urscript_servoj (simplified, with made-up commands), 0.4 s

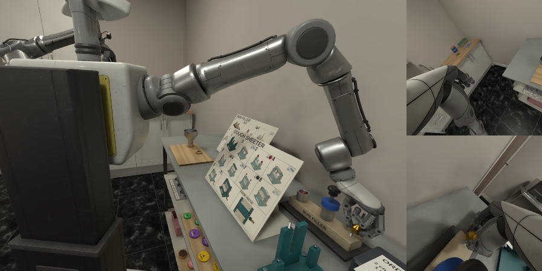R joints 42 121 -126 86 -86 34 -58, -14 -818 89, 0 0 -100, -80 -60 0, 17, tips 16 35 134, 26 68 135, 7 68 135, -11 47 60. L joints 89 74 -46 120 84 -97 65, 592 247 522, 0 0 -100, -100 0 0, 104, tips 9 10 133, 25 -112 135, 7 -113 135, -11 -113 131. Torso joints 767. Base. Camera -494 -376 491, 96 6 -29, 7 -100 4
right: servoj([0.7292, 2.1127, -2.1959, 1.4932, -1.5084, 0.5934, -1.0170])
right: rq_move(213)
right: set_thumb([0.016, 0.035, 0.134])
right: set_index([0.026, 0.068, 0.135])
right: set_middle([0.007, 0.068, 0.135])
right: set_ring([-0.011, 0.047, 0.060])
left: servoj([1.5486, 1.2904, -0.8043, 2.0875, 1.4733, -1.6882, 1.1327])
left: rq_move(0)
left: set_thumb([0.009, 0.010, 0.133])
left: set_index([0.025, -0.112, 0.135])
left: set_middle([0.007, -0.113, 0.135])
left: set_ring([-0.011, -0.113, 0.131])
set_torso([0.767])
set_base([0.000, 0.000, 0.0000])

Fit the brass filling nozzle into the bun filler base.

right: servoj([0.7212, 2.0853, -2.2101, 1.4836, -1.5046, 0.5725, -0.9982])
right: rq_move(250)
right: set_thumb([0.015, 0.054, 0.128])
right: set_index([0.023, 0.057, 0.131])
right: set_middle([0.007, 0.060, 0.132])
set_base([0.000, 0.000, 0.0002])
